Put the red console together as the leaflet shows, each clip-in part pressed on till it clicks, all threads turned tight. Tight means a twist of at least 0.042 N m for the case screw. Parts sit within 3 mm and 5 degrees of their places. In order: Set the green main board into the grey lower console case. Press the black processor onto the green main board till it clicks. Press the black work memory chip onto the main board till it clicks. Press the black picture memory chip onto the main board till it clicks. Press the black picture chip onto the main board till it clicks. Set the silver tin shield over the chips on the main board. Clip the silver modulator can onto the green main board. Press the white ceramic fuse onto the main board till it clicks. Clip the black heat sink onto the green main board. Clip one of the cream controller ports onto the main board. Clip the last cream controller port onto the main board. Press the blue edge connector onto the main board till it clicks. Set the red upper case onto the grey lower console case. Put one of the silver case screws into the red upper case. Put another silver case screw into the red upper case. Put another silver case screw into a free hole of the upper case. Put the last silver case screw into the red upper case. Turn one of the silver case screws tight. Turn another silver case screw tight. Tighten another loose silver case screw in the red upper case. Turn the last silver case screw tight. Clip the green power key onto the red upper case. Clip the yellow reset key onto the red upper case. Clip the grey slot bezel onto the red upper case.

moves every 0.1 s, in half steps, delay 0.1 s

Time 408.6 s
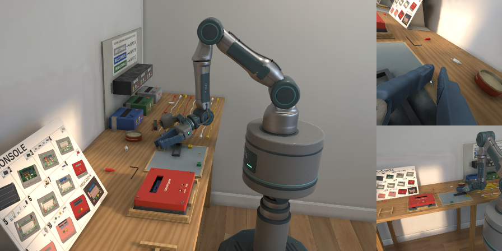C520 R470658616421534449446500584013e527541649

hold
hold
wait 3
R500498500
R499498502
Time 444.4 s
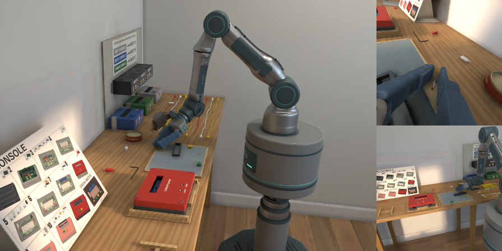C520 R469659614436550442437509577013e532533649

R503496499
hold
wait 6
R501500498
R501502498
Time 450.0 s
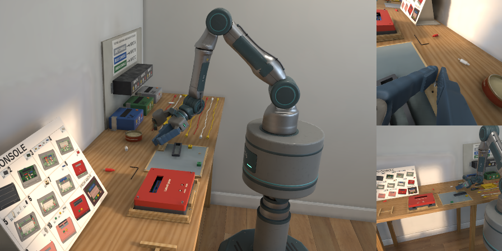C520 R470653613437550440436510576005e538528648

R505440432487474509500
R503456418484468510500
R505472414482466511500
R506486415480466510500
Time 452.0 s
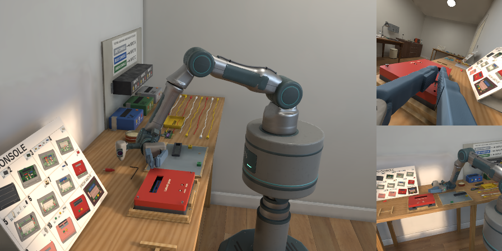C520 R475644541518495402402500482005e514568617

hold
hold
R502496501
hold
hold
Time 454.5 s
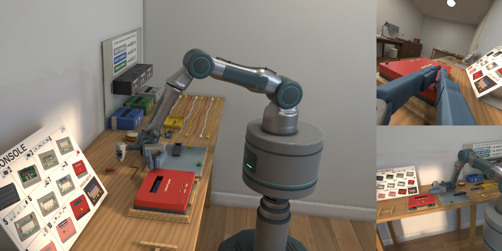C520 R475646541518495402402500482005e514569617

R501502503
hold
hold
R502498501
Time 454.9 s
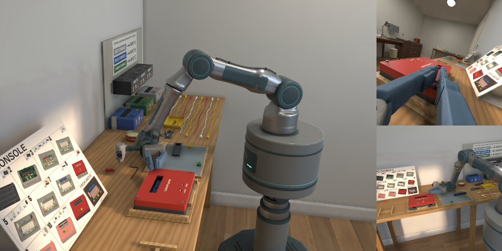C520 R475647541518495402402500482005e514570617

hold
hold
hold
hold
hold
R503498499
hold
R502498501
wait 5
R502498501
hold
R503500499
hold
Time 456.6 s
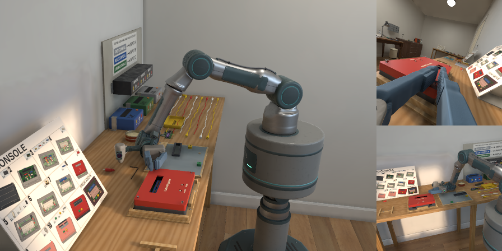C520 R475647541518495402402500482005e514570617

hold
R502498501
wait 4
R503496503
hold
hold
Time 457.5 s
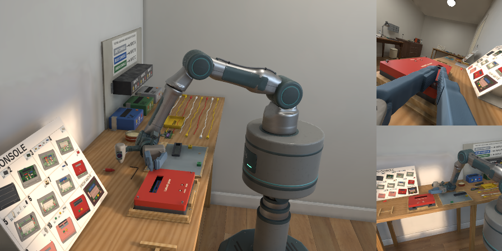C520 R475647542518495402402500482005e514570617

hold
hold
hold
hold
R501496503
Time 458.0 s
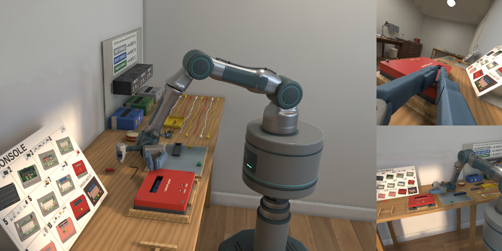C520 R475647542518495402402500482005e514570617

hold
hold
R501496503
hold
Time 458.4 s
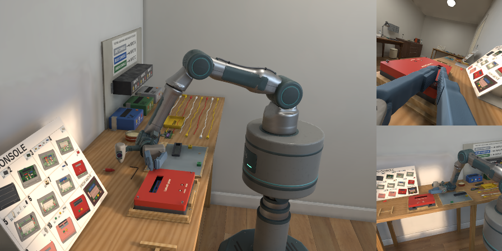C520 R475647542518495402402500482005e514570617

hold
hold
hold
hold
hold
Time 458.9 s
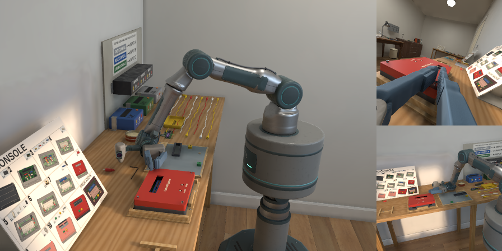C520 R475646542518495402402500482005e514570617

hold
R501498503
hold
hold
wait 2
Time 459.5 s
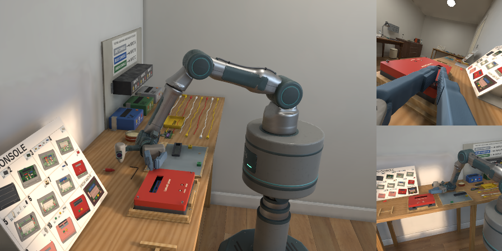C520 R474647542518495402402500482005e514570617

hold
hold
R503496503
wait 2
R501496503
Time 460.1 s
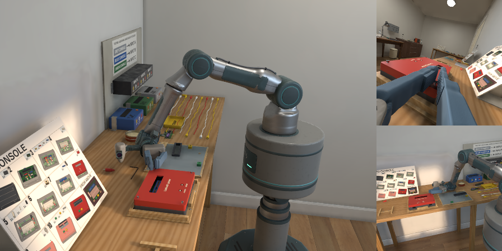C520 R474646542518495402402500482005e514570617

hold
hold
hold
hold
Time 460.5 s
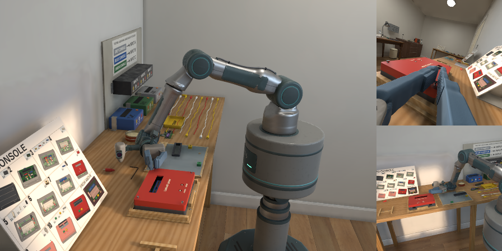C520 R474646542518495402402500482005e514570618

hold
R502498501
hold
R502500501
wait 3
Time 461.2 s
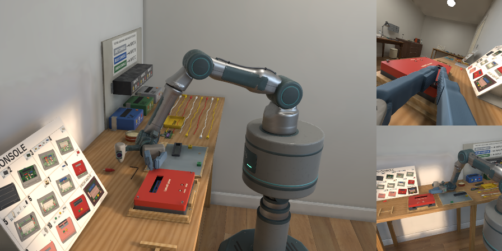C520 R474647542518495402402500482004e513570618

hold
hold
hold
R502498501
hold
R503500499
hold
hold
hold
hold
hold
hold
hold
R503500499
R503500497
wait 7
R502498501
hold
hold
R501496503
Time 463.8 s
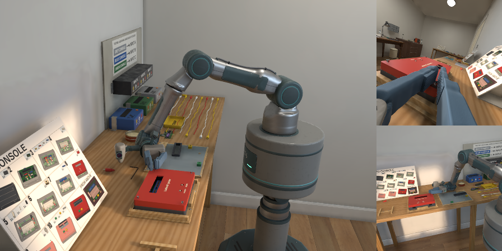C520 R474647542518495402402500482004e513570617

hold
R503496503
hold
hold
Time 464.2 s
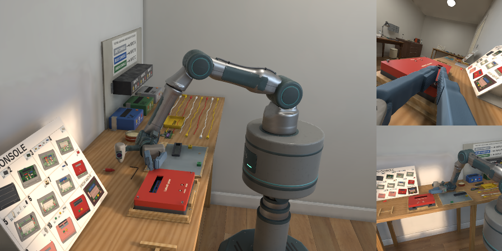C520 R474647542518495402402500482004e514570618

hold
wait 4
R501496503
hold
hold
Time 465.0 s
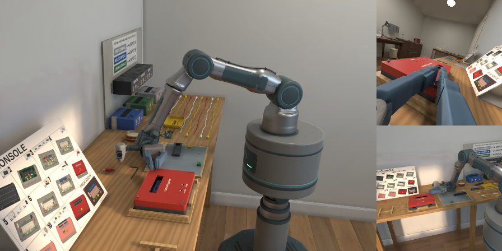C520 R474647542518495402402500482004e513570618

R501498503
hold
hold
hold
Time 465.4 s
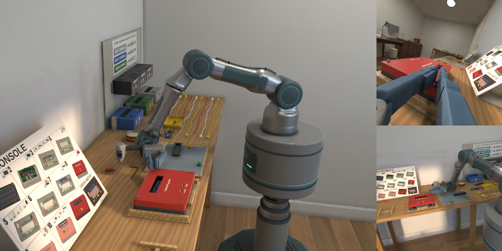C520 R474647543518495402402500482004e513570618

hold
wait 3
R503498503
hold
hold
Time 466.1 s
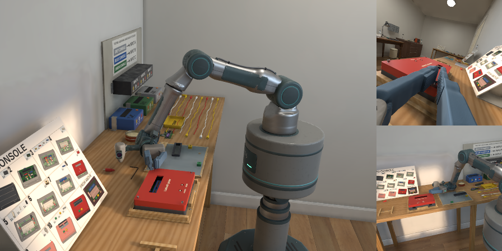C520 R474647543518495402402500482004e513570618

hold
hold
R502498501
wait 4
R502498501500500500507
hold
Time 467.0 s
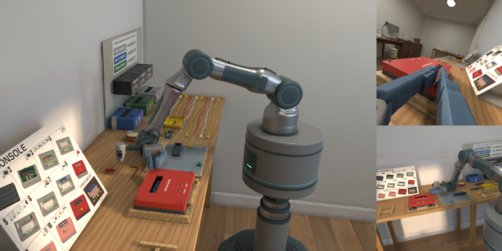C520 R474647543518495402402500482004e513570618

hold
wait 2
R502496501
R501492503
R499488502
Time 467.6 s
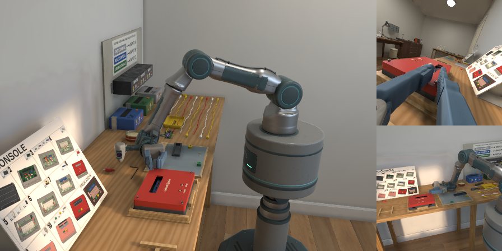C520 R474646543518495402402500482013e513570618

R500488500
hold
hold
hold
R502488501
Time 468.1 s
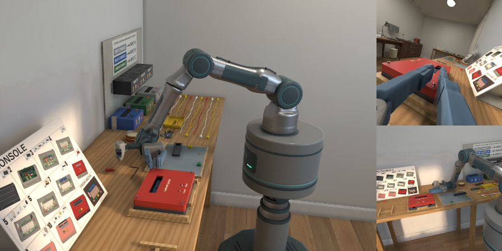C520 R474645543518495402402500482013e514569618

R502478501502500501500
R502474496508502502500
R502480492517502501509
R500486487527504499500
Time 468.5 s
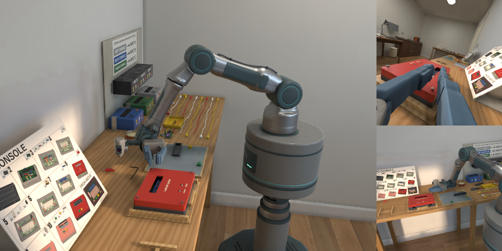C520 R474641542517501402402501483013e516562618

R498490486533506500500
R497492483538506500500
R497496483539506501500
R497498483539506501500
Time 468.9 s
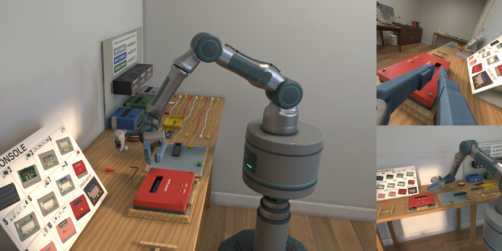C520 R473640538513525404401505487013e523550616

R498500486539506501500
R498500486539506501500
R498500486539506501500
R496498485537506502500
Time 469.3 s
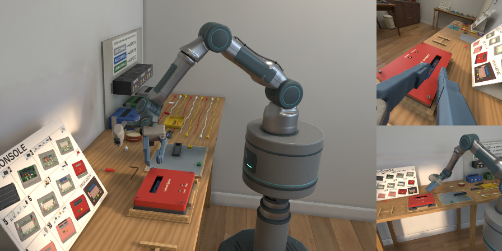C520 R472641535510551415401508493022e531540612

R495498487537506502500
R497500488539506501500
R497498488539506501500
R497498488539506502500
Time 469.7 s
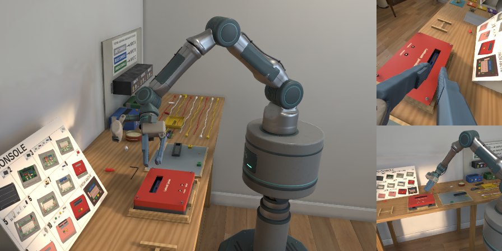C520 R471642532506572431400508500022e537536607

R497496488537506502500
R499498488538506500500
R496498489538506500500
R496500489539506501500
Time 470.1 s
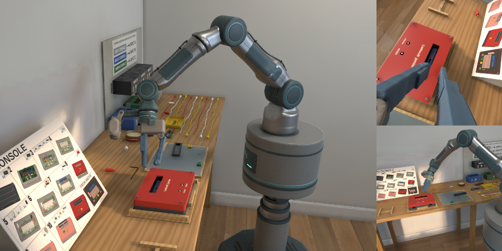C520 R470642529503588453400507506022e540536600

R498498490539506501500
R499498488538506500500
R498500490537508502500
R498502490537506502500
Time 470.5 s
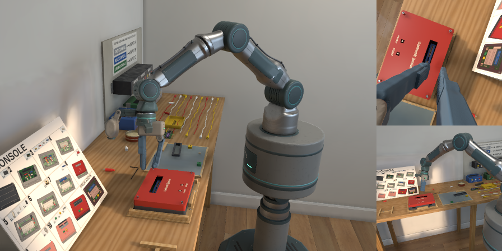C520 R470642526501598479401504512022e541541591

R498504490535506501500
R498510495527504499500
R501512498517504501500
R501506503508502502500
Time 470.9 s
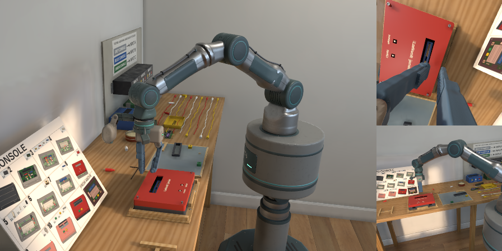C520 R469645524500600498401500516022e540550583

R502500501504500502500
hold
hold
B500501500
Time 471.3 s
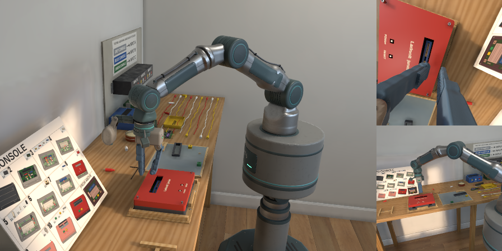C520 R469645524500600500401500516022e540551582

B503509500
B509522500
B515536500
B519545499
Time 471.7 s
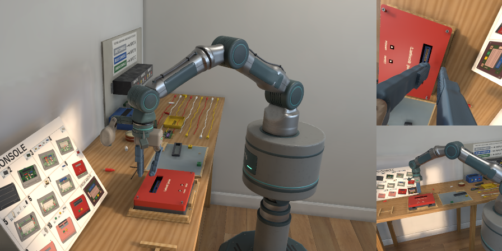C520 R468645516500600500401500516022e538551573

B520548499
B518543500
B513533500
B507518500
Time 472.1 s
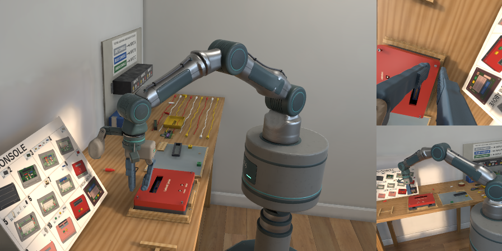C520 R464645496500600500401500516022e535551555

hold
hold
hold
hold
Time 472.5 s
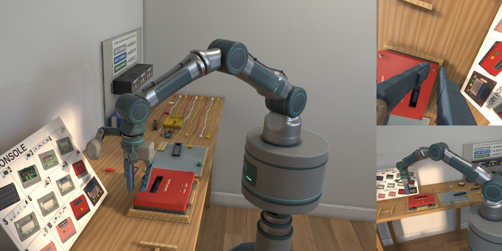C520 R464645496500600500401500516022e535551553

hold
hold
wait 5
R502500501
R504510500
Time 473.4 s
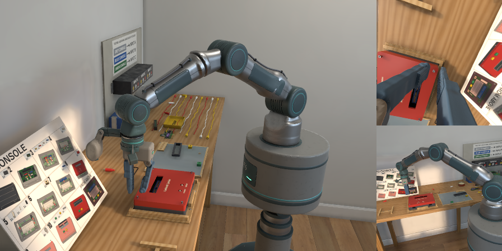C520 R464645495500600500401500516022e535551553

R506522501500502500500
R506516501
hold
R501496503498500499500
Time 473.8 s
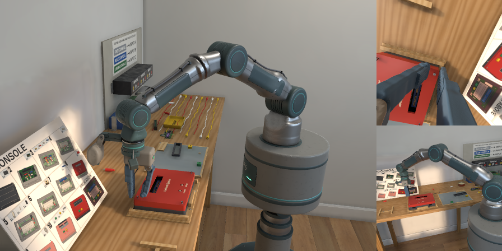C520 R464649495500600500401500517022e534552553

hold
hold
hold
hold
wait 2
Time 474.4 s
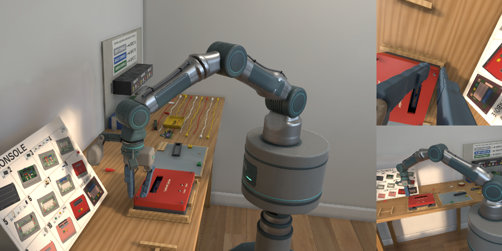C520 R464649495500600500401500517022e534552553

hold
R504508502
R505518503
R505516503
R505504503
R510498502
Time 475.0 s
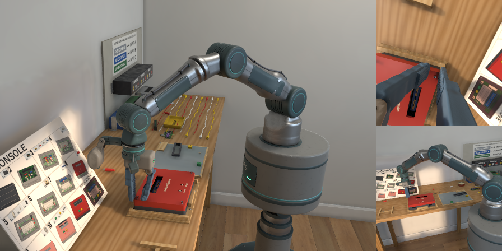C520 R465652495500600500401500517022e534553552

R514496502
R512496512
R511496523
R512496532
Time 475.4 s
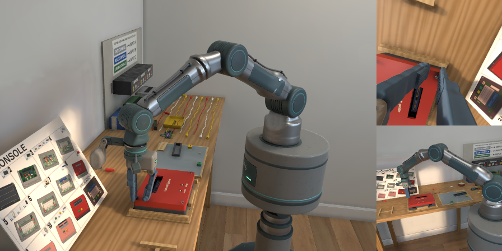C520 R466652496500600499401500517022e535550554

R512498532
R510498520
R508498510
hold
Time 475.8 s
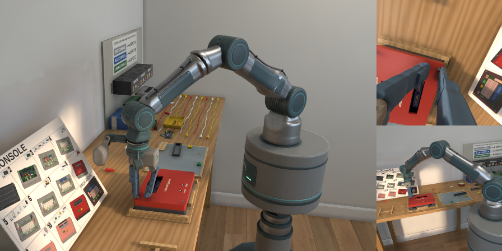C520 R467652500499600499401499517022e536547556

hold
R503498503
R496498500
R493498481
R493498464
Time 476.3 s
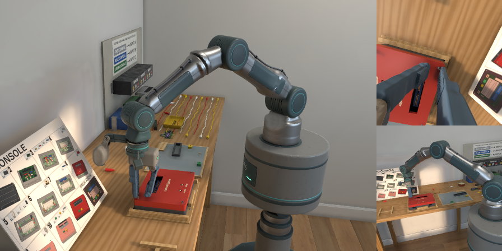C520 R466652500500600500401500517022e535549555

R502498468
R510496489
R511494514
R513496528
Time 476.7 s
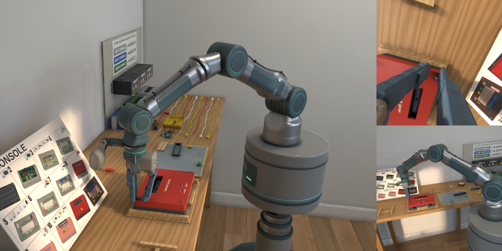C520 R466652495500600500401500517022e535551553

R514496535
R514496533
R507498523
R498498510
